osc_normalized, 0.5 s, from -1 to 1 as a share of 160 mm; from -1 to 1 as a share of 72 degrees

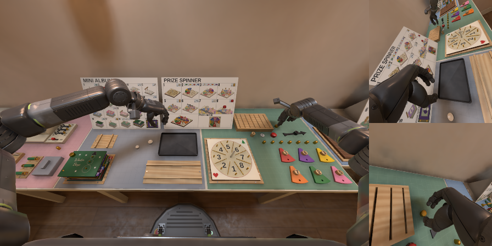R 584 -579 46, 0 0 -100, 77 -64 0, 30, tips 15 24 124, 23 69 126, 7 69 125, -10 40 66, -22 39 60. L 462 117 173, 0 0 -100, -50 87 0, 28, tips 15 -25 125, 24 -68 125, 6 -68 126, -10 -40 66, -21 -39 59. Base. Head 0 47. Camera 85 -1 602, 66 0 -75, 0 -100 0

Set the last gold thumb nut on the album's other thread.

[-0.001, 0.000, -0.185, 0.000, 0.000, 0.000, 0.37, 0.000, 0.000, 0.000, 0.000, 0.000, 0.000, 0.000, 0.000, 0.000, 0.000, 0.000, 0.000, 0.000, 0.000, 0.000, 0.000, 0.000, 0.000, 0.000, 0.000, 0.000, 0.43, 0.000, 0.000, 0.000, 0.000, 0.000, 0.000, 0.000, 0.000, 0.000, 0.000, 0.000, 0.000, 0.000, 0.000, 0.000, 0.000, 0.000, 0.000, 0.000, 0.000]
